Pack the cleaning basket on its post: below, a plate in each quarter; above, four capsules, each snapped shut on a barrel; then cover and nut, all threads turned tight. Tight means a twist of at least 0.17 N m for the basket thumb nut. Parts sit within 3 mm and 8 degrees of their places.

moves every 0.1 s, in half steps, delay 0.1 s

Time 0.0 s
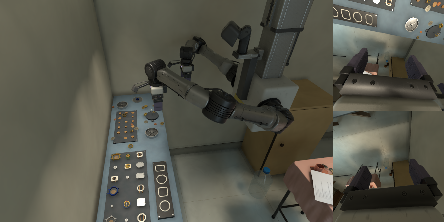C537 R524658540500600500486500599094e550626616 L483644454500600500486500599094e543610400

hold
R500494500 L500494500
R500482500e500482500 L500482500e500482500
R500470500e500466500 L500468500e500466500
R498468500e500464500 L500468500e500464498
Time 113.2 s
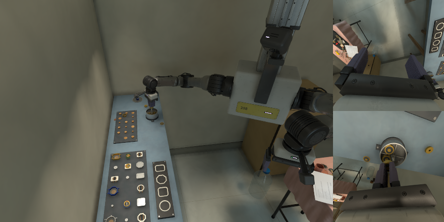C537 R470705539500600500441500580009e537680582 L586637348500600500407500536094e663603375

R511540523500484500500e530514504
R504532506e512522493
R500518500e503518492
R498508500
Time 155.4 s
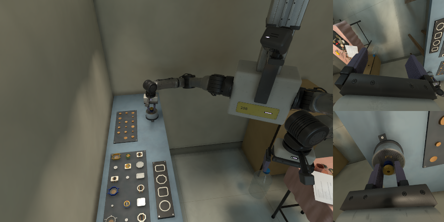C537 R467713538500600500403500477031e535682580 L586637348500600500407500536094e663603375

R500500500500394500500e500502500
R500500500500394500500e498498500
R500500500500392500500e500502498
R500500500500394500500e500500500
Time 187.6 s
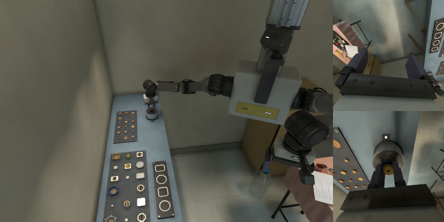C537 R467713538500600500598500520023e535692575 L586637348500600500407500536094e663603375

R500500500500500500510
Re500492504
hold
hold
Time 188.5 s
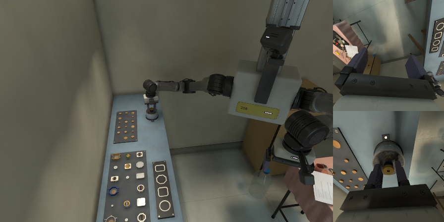C537 R467713538500600500598500520033e535691576 L586637348500600500407500536094e663603375

R500462500500488500500
R500444500500474500500
R500428500500466500500
R498420500500462500500e475452514
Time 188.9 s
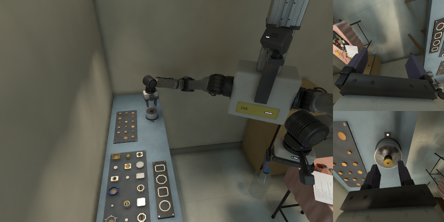C537 R467703538500600500594500533049e533687577 L586637348500600500407500536094e663603375

R498426500500462500500e479442519
R500438500500464500500e483444517
R500456500500470500500e489460511
R500474500500478498500e492476505
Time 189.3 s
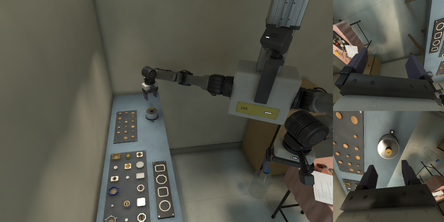C537 R467688538500600500582500558060e529676581 L586637348500600500407500536094e663603375

R500488500e496488502
R500498500500496500500
hold
hold
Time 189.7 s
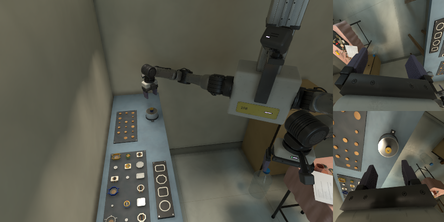C537 R467686538500600500577500564060e528673581 L586637348500600500407500536094e663603375

hold
hold
hold
hold
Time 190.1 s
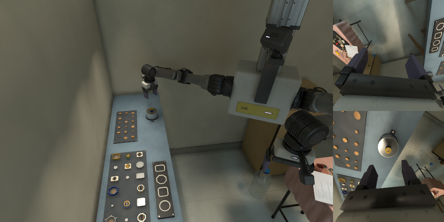C537 R467686538500600500577500564060e528673581 L586637348500600500407500536094e663603375

hold
hold
hold
hold
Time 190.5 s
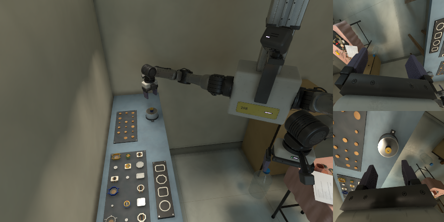C537 R467686538500600500577500564060e528673581 L586637348500600500407500536094e663603375

done
